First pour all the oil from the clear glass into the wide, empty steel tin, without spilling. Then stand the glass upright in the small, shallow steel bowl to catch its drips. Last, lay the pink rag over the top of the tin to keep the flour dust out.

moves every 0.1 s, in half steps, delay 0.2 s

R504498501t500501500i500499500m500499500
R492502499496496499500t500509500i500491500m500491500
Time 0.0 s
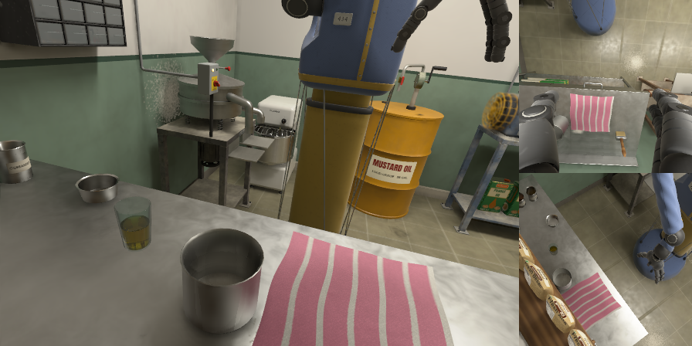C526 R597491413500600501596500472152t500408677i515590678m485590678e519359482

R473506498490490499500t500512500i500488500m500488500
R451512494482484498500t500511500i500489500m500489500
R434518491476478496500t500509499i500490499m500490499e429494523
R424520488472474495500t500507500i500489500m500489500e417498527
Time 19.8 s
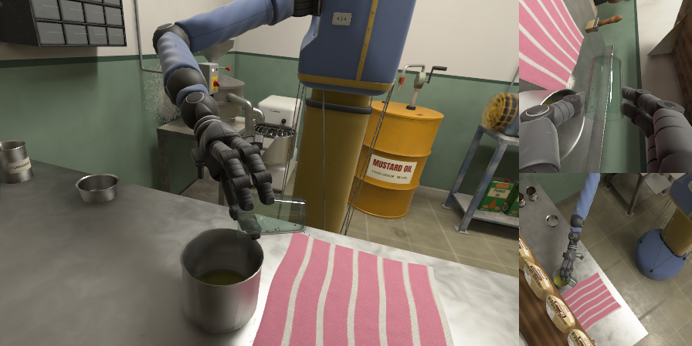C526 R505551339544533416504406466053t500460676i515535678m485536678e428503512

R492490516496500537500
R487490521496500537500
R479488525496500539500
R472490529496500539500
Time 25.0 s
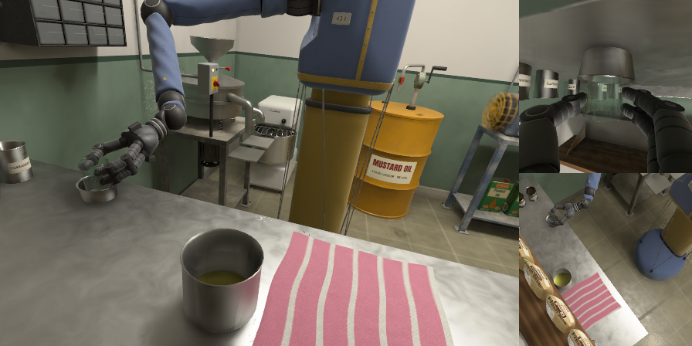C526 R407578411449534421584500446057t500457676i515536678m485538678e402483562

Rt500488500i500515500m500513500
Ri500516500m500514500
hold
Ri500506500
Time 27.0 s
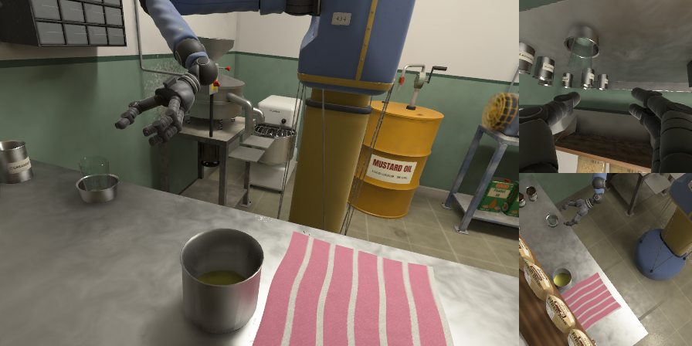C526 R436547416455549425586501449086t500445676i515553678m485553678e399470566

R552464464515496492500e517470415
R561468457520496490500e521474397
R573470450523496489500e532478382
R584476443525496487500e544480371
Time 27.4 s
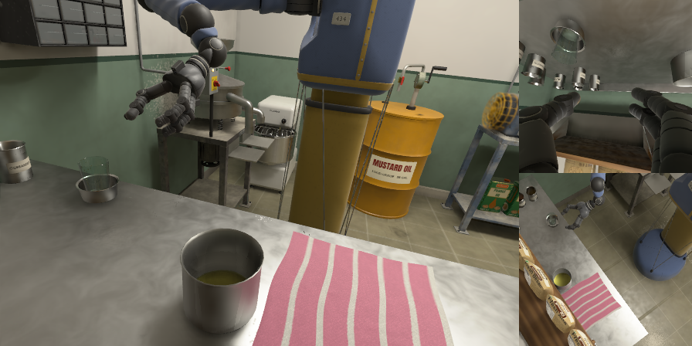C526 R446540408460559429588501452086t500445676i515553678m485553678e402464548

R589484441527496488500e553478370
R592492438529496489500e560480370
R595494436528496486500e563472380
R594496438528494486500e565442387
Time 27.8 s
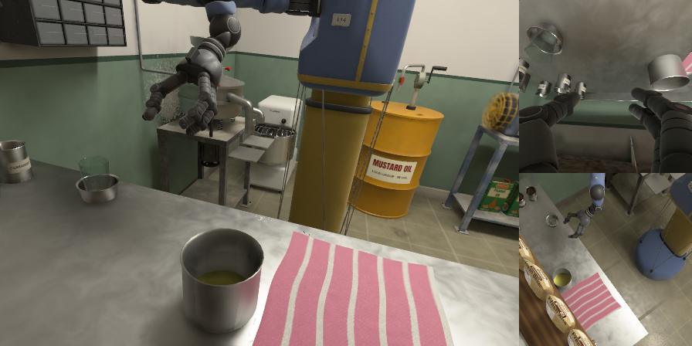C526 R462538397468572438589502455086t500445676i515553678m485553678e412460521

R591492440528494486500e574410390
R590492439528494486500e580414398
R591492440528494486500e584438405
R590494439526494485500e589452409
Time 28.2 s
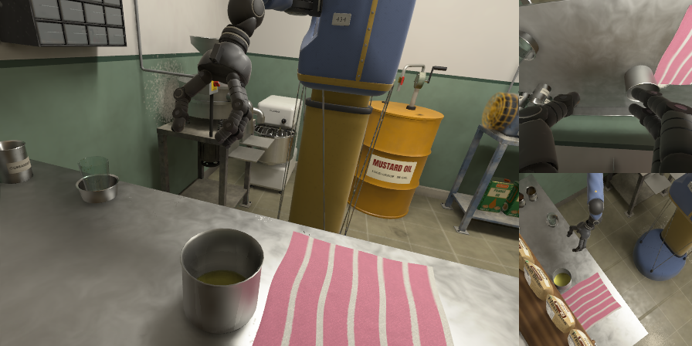C526 R484538382480587456592501460086t500445676i515553678m485553678e428443497

R588496438525494487500e591474414
R589496441525494487500e602472416
R589502441525494487500e616458416
R584512443521494488500e616470422
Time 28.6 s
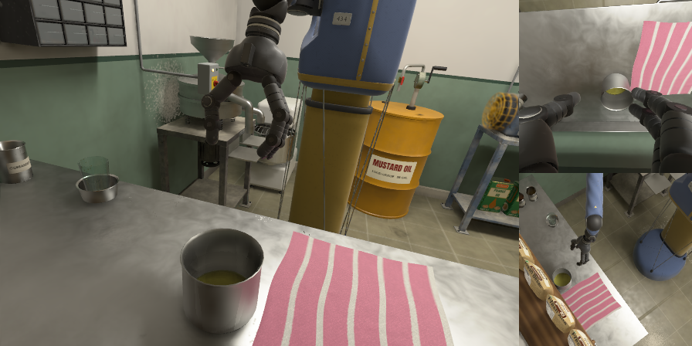C526 R501538370489595471593499464086t500445676i515553678m485553678e449434477

R578528448516496489500e605508431
R566548459513498492500e589546441
R554564465508498496500e574556453
R542574474503498499500
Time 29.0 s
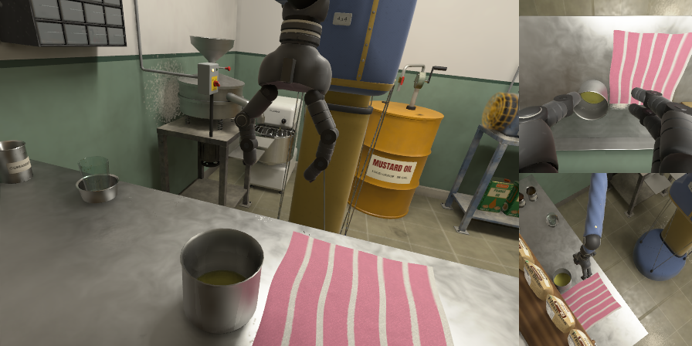C526 R519543358499599486594497467086t500445676i515553678m485553678e472433462

R536578480
R533576483
R530572485
R525560487
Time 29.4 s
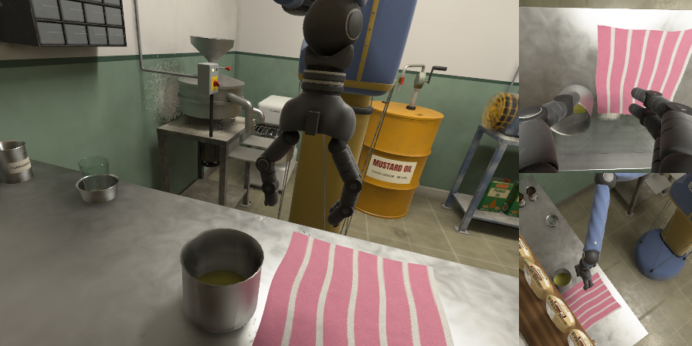C526 R528562352500599490594497467086t500445676i515553678m485553678e483445456

R518544491
R512522496
hold
R501498503
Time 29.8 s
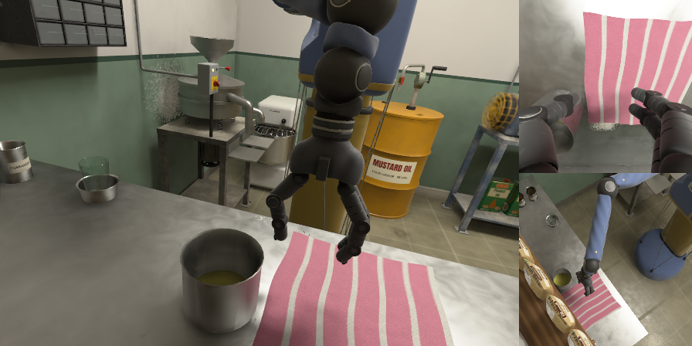C526 R532572349500599489594497467086t500445676i515553678m485553678e488452453

hold
hold
hold
R501512503t500506500i500494500m500494500
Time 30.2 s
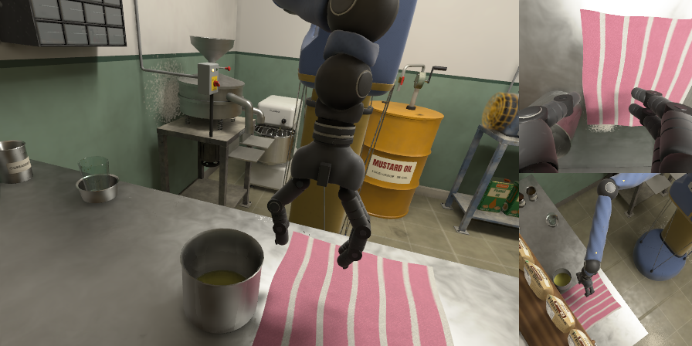C526 R532572349500599489594496467086t500445676i515553678m485553678e488453453

R499528504t500512500i500488500m500488500
R496544505t500512500i500488500m500488500e512532496
R494550504500500500500t500512500i500488500m500488500e514536496
R494552504t500501500i500499500m500499500e516536497
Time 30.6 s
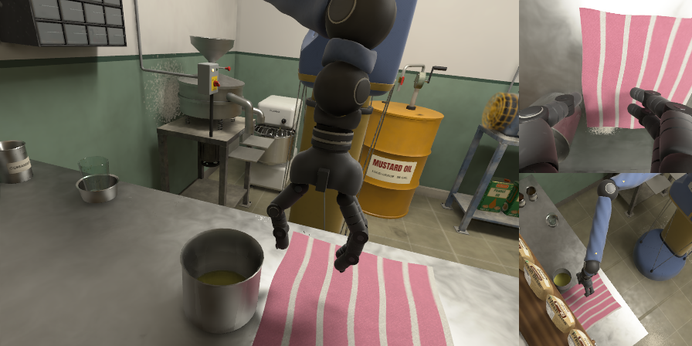C526 R531578349500599489594496467067t500454676i515544678m485544678e488456453

R496548505t500507499i500495499m500495499e514540496
R498538506t500503500i500497500m500497500e514532496
R501528504t500505500i500495500m500495500e514528496
R504518501t500503501i500496501m500496501
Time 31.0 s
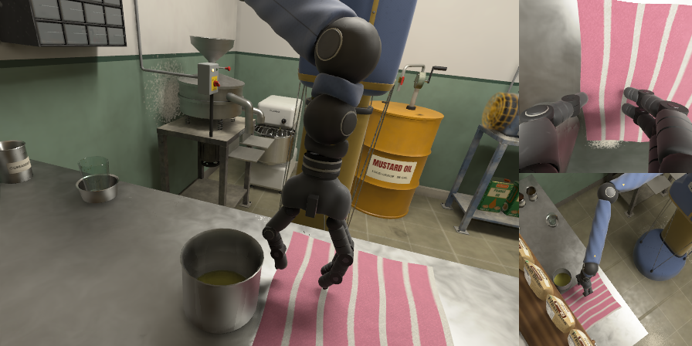C526 R530588350500599489594496467057t500460676i515540678m485539678e490462453

R503516503t500508499i500494499m500495499
R504512501t500516496i500488497m500489497
Rt500518495i500487497m500488497
Rt500512498i500491499m500492499
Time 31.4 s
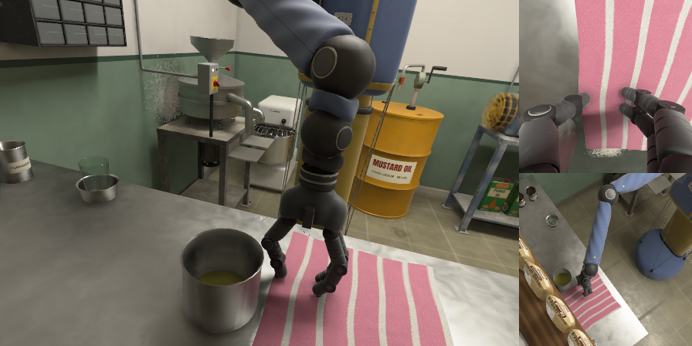C526 R529592350499599489594497467047t500465676i515535678m485534678e491464453

Rt500502501
R498506506t500497502i500498502m500500501
Rt500497502m500500501
R498506506500500500500t500504500i500493500m500495500
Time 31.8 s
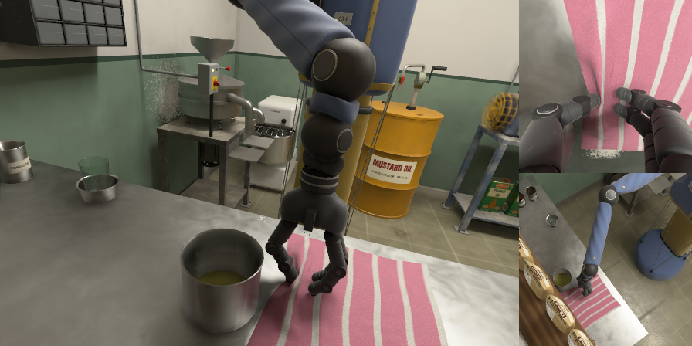C526 R530592350501599489594496467023t500480673i515526675m485524676e490465453

Rt500512496i500487497m500488497
R501506504t500516494i500484496m500486496
R503504503500498500500t500514495i500486497m500487496
Rt500509498i500490499m500491498
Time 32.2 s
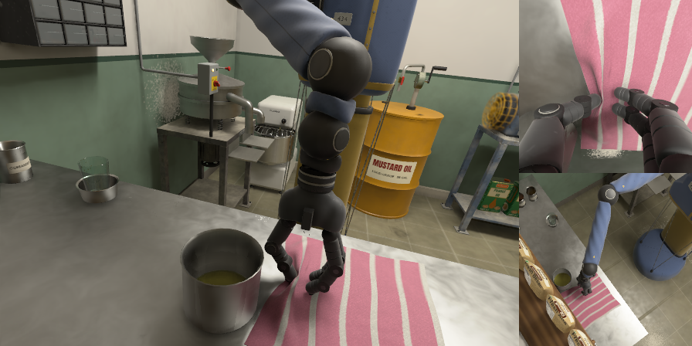C526 R530593350501599489594495467004t500489670i515516673m485515674e490465453

R501498504498500499500t500506499i500493500m500493499
Rt500507498i500493499m500492498
Rt500508497i500492498m500491498
R501502503501500498500t500509497i500491497m500491497
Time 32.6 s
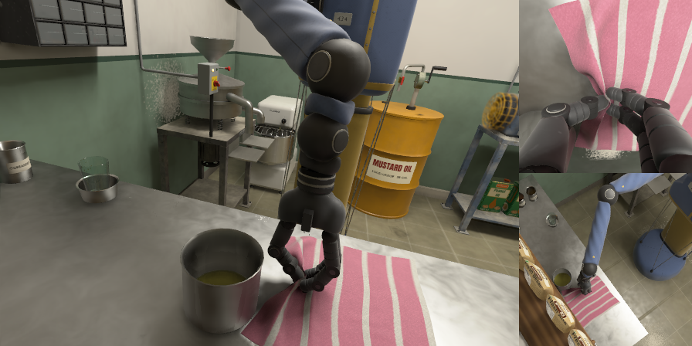C526 R530592350502599488594494468000t500493670i515511674m485511674e488465454

hold
R501502504498500499500t500510496i500490497m500490496
Rt500511496
hold
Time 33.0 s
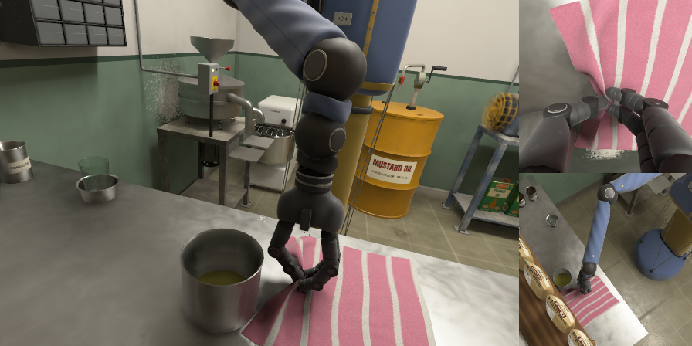C526 R530592350504599488594493468000t500494671i515510674m485510675e488465454

Rt500511495i500489496m500489496
Rt500511495i500488496m500488496
hold
Rt500512495m500488495
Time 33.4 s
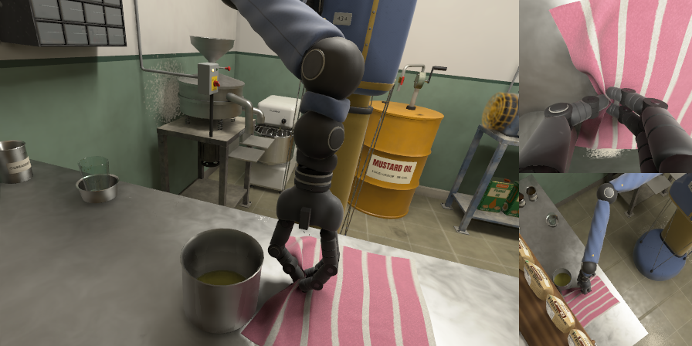C526 R530592350504599488594492468000t500494672i515510675m485510676e487465454

R501502503
R499492502t500513494i500488495m500487494
R497478501i500487495
R494454500
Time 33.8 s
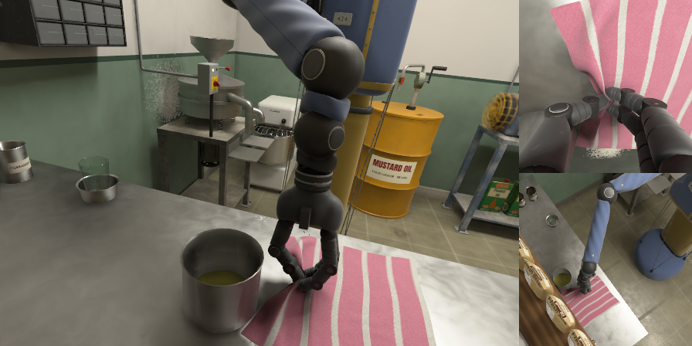C526 R530592350504599488594493468000t500494672i515510676m485510676e487465454

R491430501
R487416500t500510496i500489496m500489496
R485414499t500505498i500493498m500493498
R486416498t500506498e500450500
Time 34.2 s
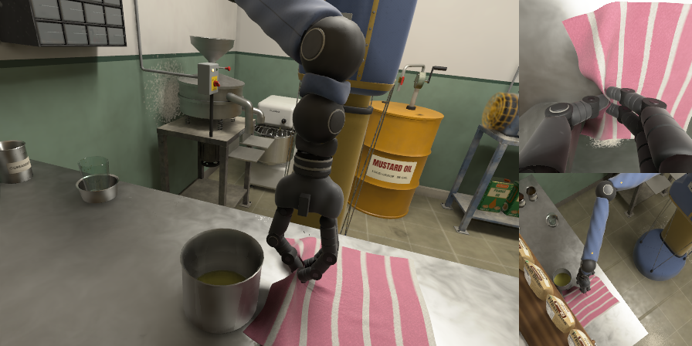C526 R527579350503599487594493468000t500494673i515510676m485510676e483457456

R491424497t500503499i500495498m500495498
R492438497
R496458501i500495498
R497476501
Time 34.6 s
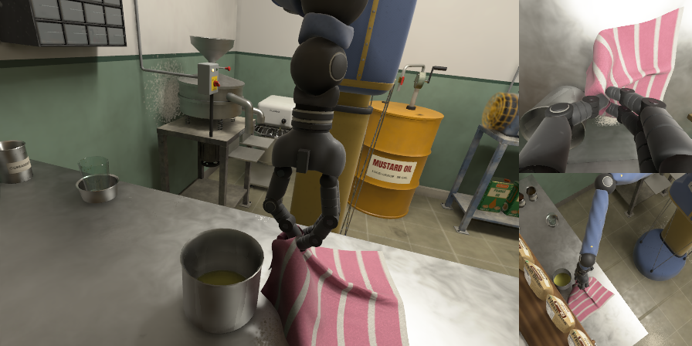C526 R524564349504599487594493468000t500493673i515510677m485510677e480447457

hold
hold
hold
R503496503
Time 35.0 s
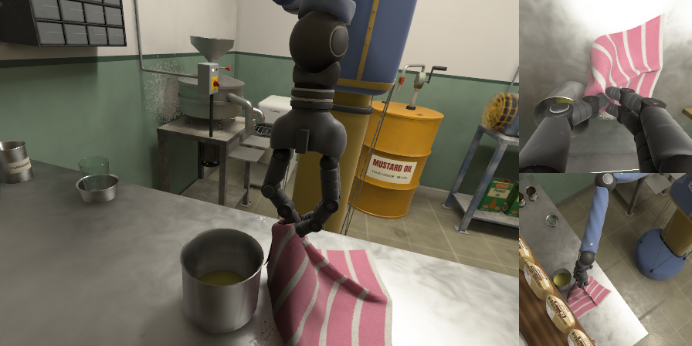C526 R523561349504599488594493468000t500493673i515510677m485510677e480445457

hold
R503496503
hold
hold
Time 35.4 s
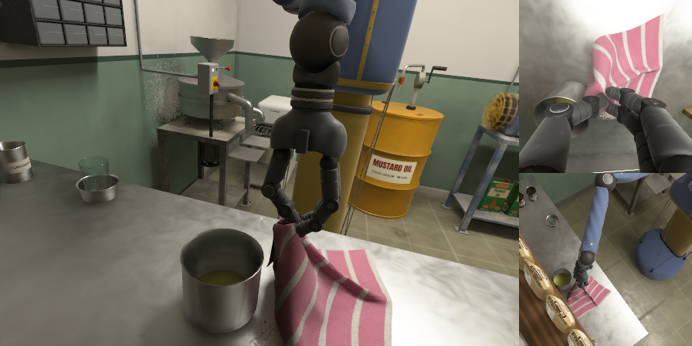C526 R523560349503599488594493468000t500493673i515510677m485510677e480445457

hold
hold
hold
hold
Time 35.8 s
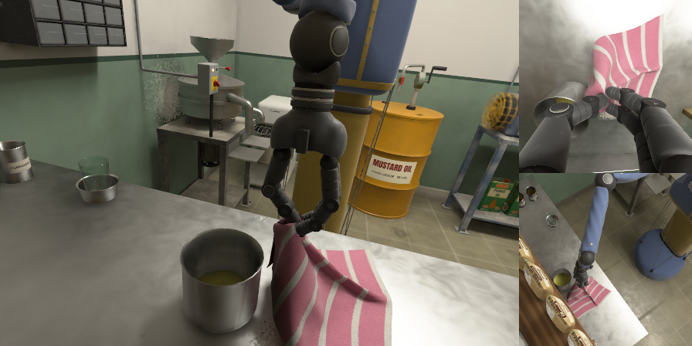C526 R523560349503599488594493468000t500493673i515510677m485510677e480445457

hold
hold
hold
R488496498499492502500
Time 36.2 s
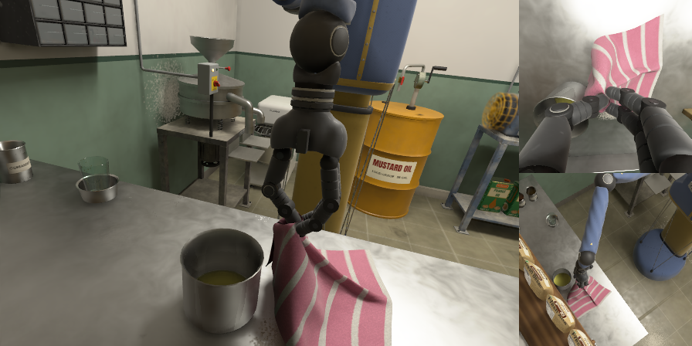C526 R523561349503599488594493468000t500493673i515510677m485510677e480445457

R469496492497484503500
R449496483492476504500
R435496479490468505500
R430496477490464505500t500505499i500494498m500494498
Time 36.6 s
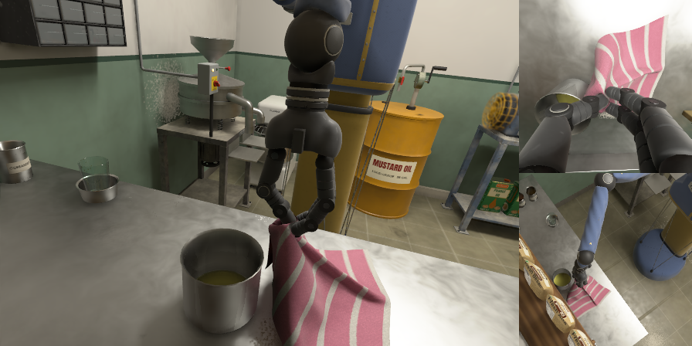C526 R519560347503599487597494476000t500493673i515510677m485510677e477444458

R428496474489464507500t500507497i500492497m500492497
R427496474489468507500t500509496i500490496m500490496e487500506
R426496476490470505500t500512495i500488495m500488495e490502505
R425496479492476504500t500511495e492506504
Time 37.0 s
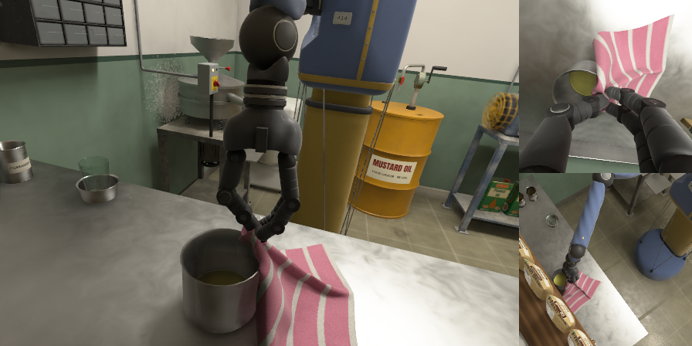C526 R501560341503598480600497505000t500494674i515510677m485510677e472442461

R424496481495484503500t500505498i500493497m500493497
R423496483
R425500484497498501500
R435510487
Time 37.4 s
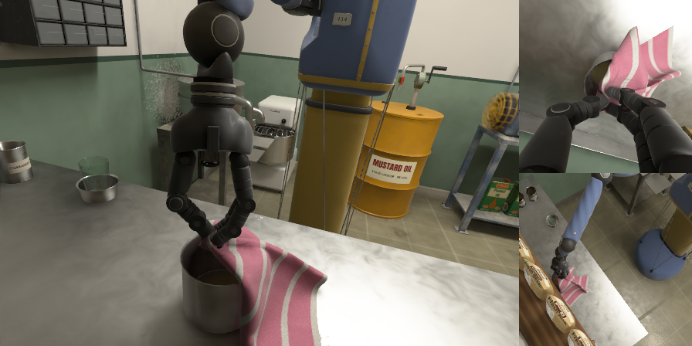C526 R486560336505597477598499518000t500494674i515510677m485510677e470443462

R446520491
R461522496
R473518498
R487508500
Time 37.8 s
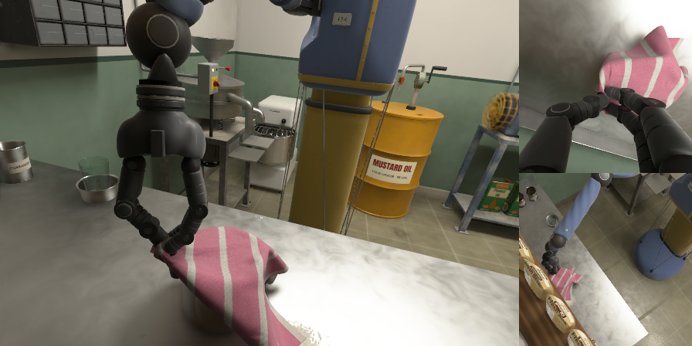C526 R471565333505597476598499519000t500494674i515510677m485510677e471448461

hold
hold
hold
hold
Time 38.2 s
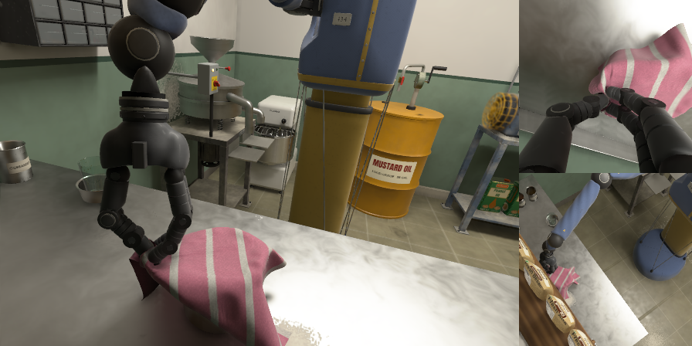C526 R469566333505597476598500518000t500494674i515510677m485510677e471449461

hold
hold
hold
hold
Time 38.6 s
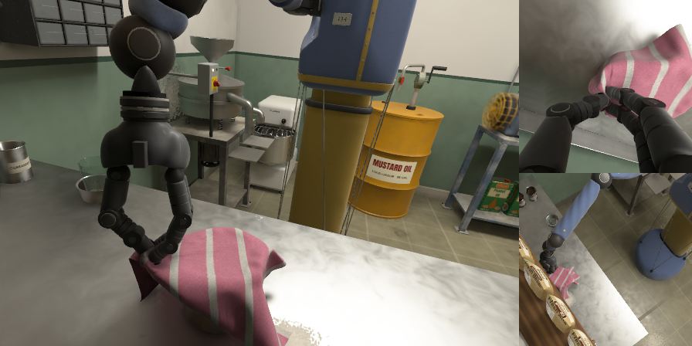C526 R469566333505597476598500518000t500494674i515510677m485510677e471449461

hold
hold
hold
hold
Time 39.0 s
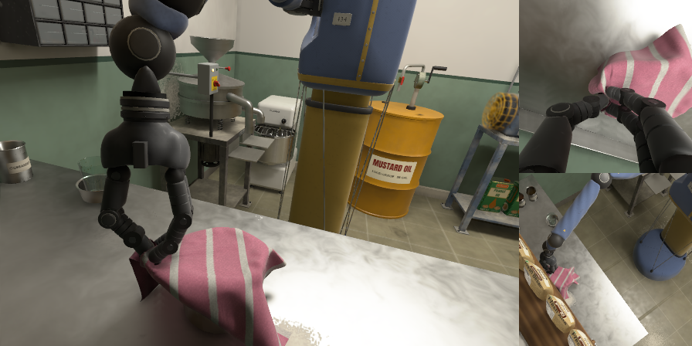C526 R469566333505597476598500518000t500494674i515510677m485510677e471449461

R503496503t500503499i500495498m500495498
R503494503t500491501i500505500m500505500
R503490503t500476503i500519501m500520501
R501486503t500471503i500522501m500526501
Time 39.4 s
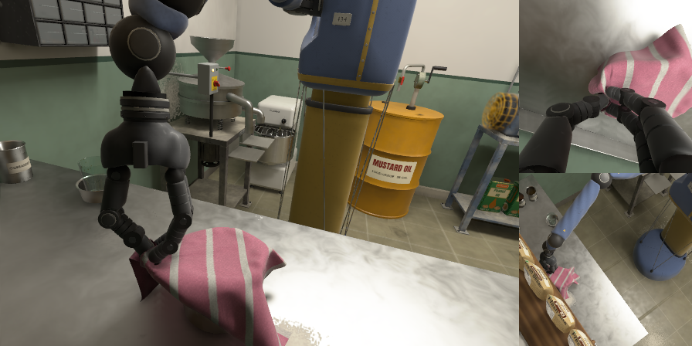C526 R469566333505597476598500518000t500493674i515511677m485510677e471449461

R499474502497500501500t500476502i500522501
R494458504t500487500m500512500
R489434515496500501500
R493418529496500501500e459446529
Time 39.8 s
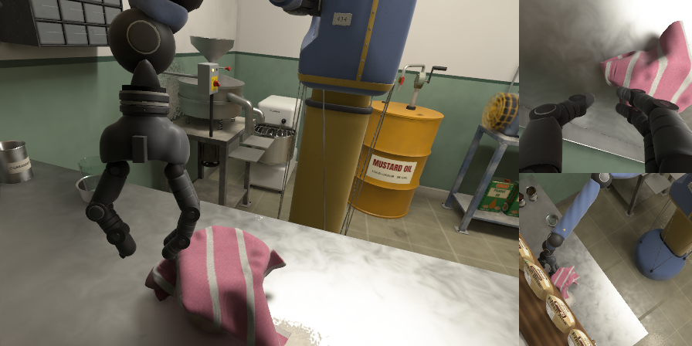C526 R468562333504597475598501518046t500465677i515532678m485534678e469446462

R500418552
R510426571502500501500
R514440578504500499500
R516450573507500498500
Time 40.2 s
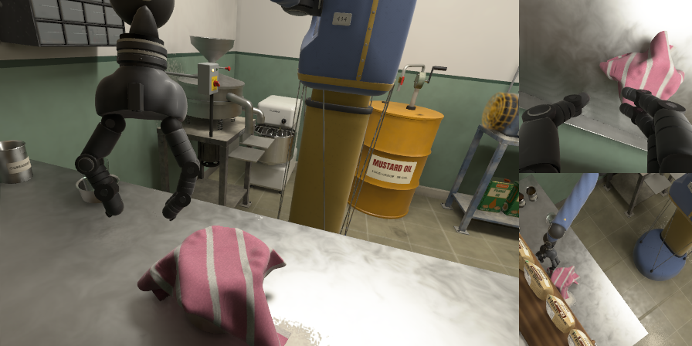C526 R467544343503596473598502518053t500462677i515537678m485537678e455431473

R513464557
R509476537
R506488519e503492499
R504496506503500499500e509500492
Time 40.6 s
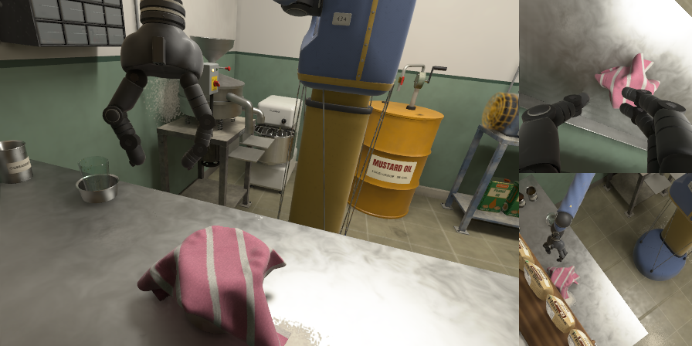C526 R469536355504597475598501518053t500462677i515537678m485537678e446425482

R506496502
hold
R501496503
R501496503
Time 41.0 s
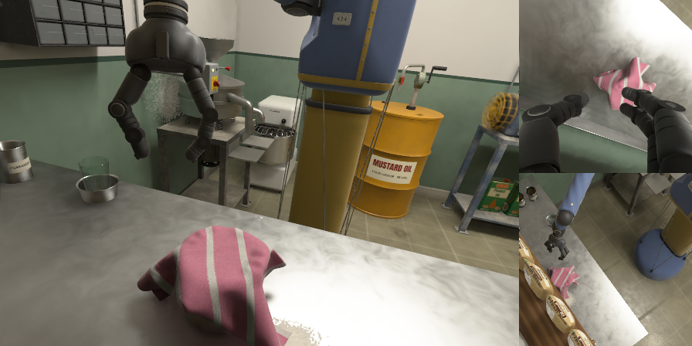C526 R470536355504597476598500518053t500462677i515537678m485537678e447423482

hold
hold
hold
hold
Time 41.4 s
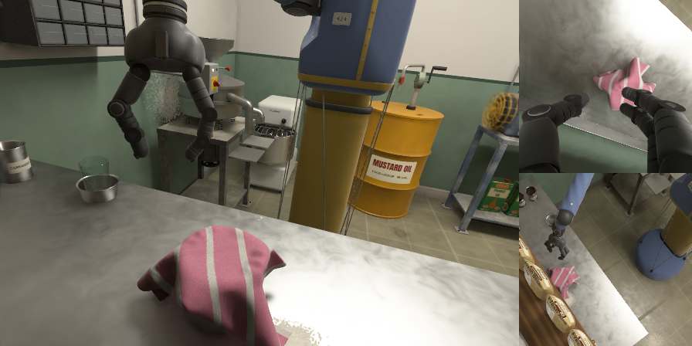C526 R469536356504597476598500518053t500462677i515537678m485537678e447423482

hold
hold
hold
hold
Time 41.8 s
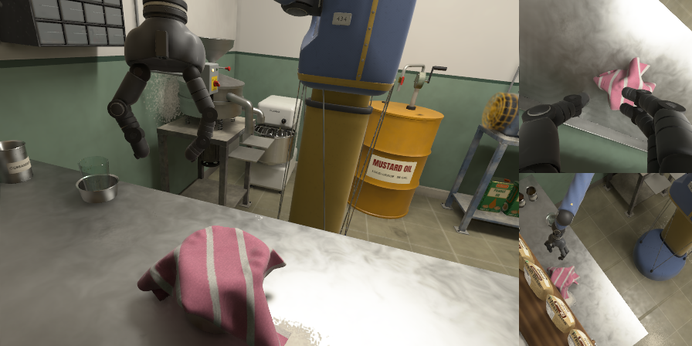C526 R469536356504597476598500518053t500462677i515537678m485537678e447423482

hold
hold
hold
hold
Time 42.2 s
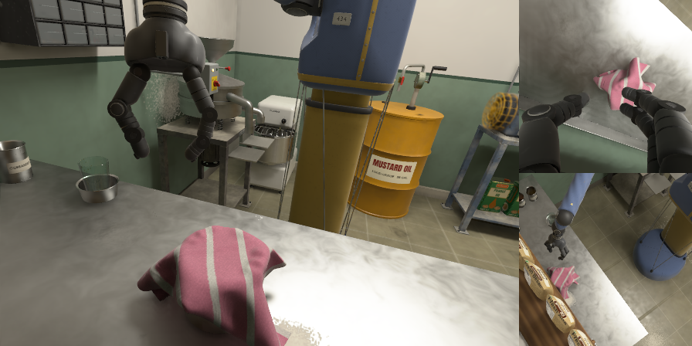C526 R469536356504597476598500518053t500462677i515537678m485537678e447423482

done
